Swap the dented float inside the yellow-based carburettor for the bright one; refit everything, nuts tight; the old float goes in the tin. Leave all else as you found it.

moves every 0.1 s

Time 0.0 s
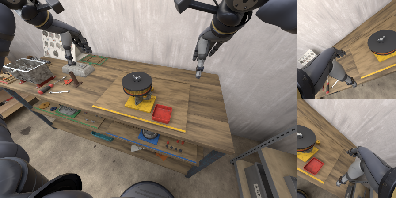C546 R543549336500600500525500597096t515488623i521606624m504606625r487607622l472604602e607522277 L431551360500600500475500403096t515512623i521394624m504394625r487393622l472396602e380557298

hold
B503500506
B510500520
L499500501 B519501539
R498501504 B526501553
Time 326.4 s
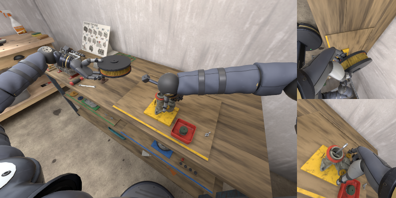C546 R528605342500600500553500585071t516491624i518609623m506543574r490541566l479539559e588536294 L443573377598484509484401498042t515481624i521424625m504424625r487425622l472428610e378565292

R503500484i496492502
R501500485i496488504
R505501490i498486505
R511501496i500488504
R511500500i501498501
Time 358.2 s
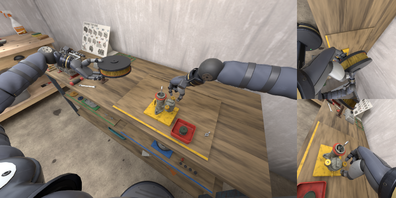C546 R534598348501600499440501580019t515523624i515569625m507543574r490541565l479539559e611540280 L443573377598484509484401498042t515481624i521424625m504424625r488425621l472428609e377565293

R502499508501470500500t499500500i500502500m500500501
R502499507500471500500t500498500m500500501r500500501
R501499506500477501500
R500499504500483501500e493509507
R500499501500491500500
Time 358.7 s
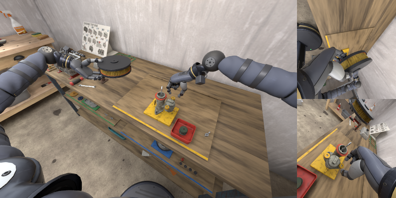C546 R534598352499600499411500546020t515522624i515571625m506543574r490541566l479539560e609549284 L443573377598484510484401498042t515481624i521424625m504424625r488425621l472428609e377565292

hold
hold
hold
hold
hold
Lt499478494
hold
hold
hold
hold
Ll500501500
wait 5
Lt499478495
hold
hold
Lr500503500
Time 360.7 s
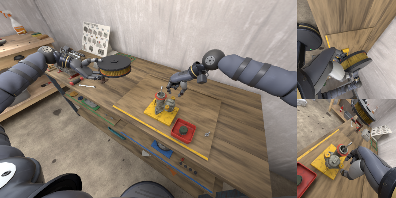C546 R534598352500600500410500544020t515522624i515571625m506543574r490541566l479539560e609548284 L443573377598484509484401498042t515481624i521424625m504424625r488425621l472428609e377565293

R500501500
R500508500
R499516500 Lr500504499
R499519500
R499516500
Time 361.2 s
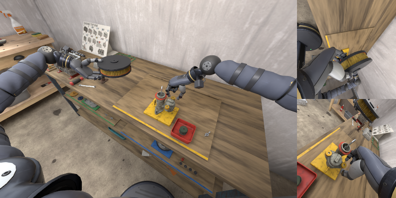C546 R534603352500600499410500544020t515522624i515571625m506543574r490541566l479539560e608551284 L443573377598484509484401498042t515481624i521424625m504424625r487425622l472428609e377565293

R500508499
hold
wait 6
Rt500503500i500497500 Lt498478494
Rt500504500i500496500
hold
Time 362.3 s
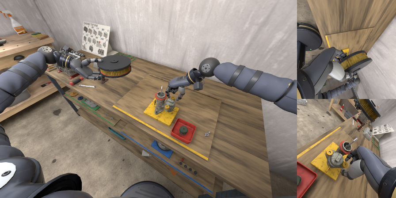C546 R534605352500600500410500544016t515525624i516569625m506543574r490541566l479539560e608552284 L443573377598484509484401498042t515481624i521424625m504424625r487425621l472428609e377565293

Rt500503500i500496500
Rt500503500i500496500
Ri500496500
Rt500503500i500496500
Rt500503500i499500500
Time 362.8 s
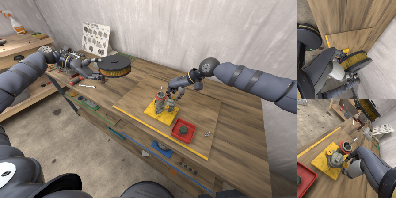C546 R534605352500600500410500544010t515529624i516564626m506543574r490541566l479539560e608552284 L443573377598484509484401498042t515481624i521424625m504424625r487425621l472428609e377565293

Rt500503501
Rt500501500i500496499
Rt500508498i502489497m500500498r500500498l500500498
Rt501514495i503483495m500500497r500500497
Rt501514495m500500497r500500497l501500497
R500500500500504500500t501515495i502483494m500500497r500500497
R501500500500508500500m500500497r500500497l501501497
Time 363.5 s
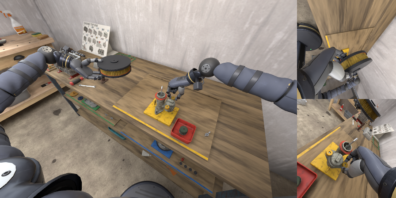C546 R534605352500600499411500545007t515531624i516562625m506544571r490541563l479539557e608552284 L443573377598484509484401498042t515481624i521424625m504424625r487425621l472428609e377565293

R501499499501513500500t501516495m500500497r500500497e504488496 Lt499478494
R501499500501516500500t501517495i503483494m500500497r500500497l500500498
R501500500500518500500m500500497r500500497l500500498
R502499500500519500500t503517494m500500497l500500498
R502499500500519500500m500500497r500501497l500501498
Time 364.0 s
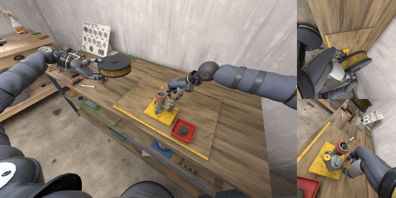C546 R534605352500600500427500569006t513531624i516561625m507544566r490540559l479540553e610546283 L443573377598484509484401498042t515481624i521424625m504424625r487425621l472428609e377565293

R502500501500519500500
R502500500500518499500t505517495m500501498l500501498e496486501
R502499500500517499500
R502499500500514500500t506517495r499501499
R501500499500510500500
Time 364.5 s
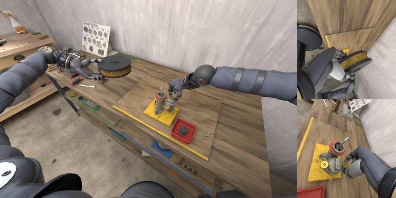C546 R534605352500600500451500587007t513531624i516561625m507545563r490542556l478541551e609541283 L443573377598484509484401498042t515481624i521424625m504424625r487425621l472428609e377565292

hold
R501499499500502499500
Rt507517494m500500499r500501500
hold
Ll500501500
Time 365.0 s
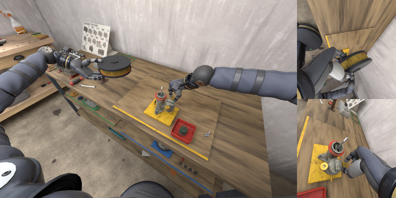C546 R534605353500600500455500590007t513531624i516562625m507545563r490543556l478542551e608540283 L443573377598484509484401498042t515481624i521424625m504424625r487425621l472428609e377565292

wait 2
Rt507517495
Rt505512497i501488497
Rt501504499i500496499
Rt500499500i500501500
Rt500498500i500502500
Rt500497500i500503500
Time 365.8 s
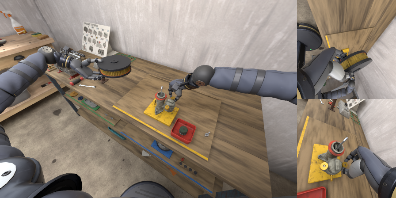C546 R534605353500600500455500590010t513529624i516564626m507545562r490543556l478542551e608540283 L443573377598484509484401498042t515481624i521424625m504424625r487425621l472428609e377565293

Rt500495500i500504500m500500501
Rt501495500i500506499m500499505r500498503l501498503
Rm500498507r500498507l501498505
Rt501498501i499503500m500498507r500500505l500499504 Lt499478495
Rt501498501m500500506r500500503l500499502
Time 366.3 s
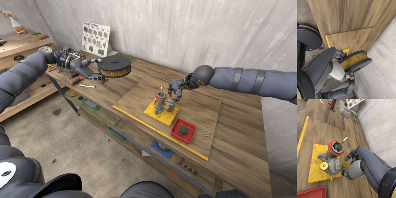C546 R534605353500600500456500590018t514524624i515571625m507542570r490541562l478540555e608540283 L443573377598484509484401498042t515481624i521424625m504424625r487425621l472428609e377565293

Rm500501505r500500502l500500502
Rm500500502
R500497499m499500502r500500502
R500486498r500500502l500500502
R500476496500497500500m500501501r500500502
